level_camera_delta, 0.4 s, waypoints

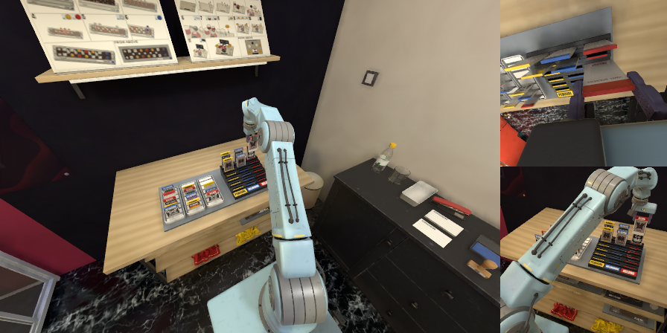R -9 496 800, -8 99 15, 89 1 46, 57. Base. Camera 740, 0 65 76, 100 0 0

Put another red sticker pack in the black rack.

R504566502500500500497 B500501500
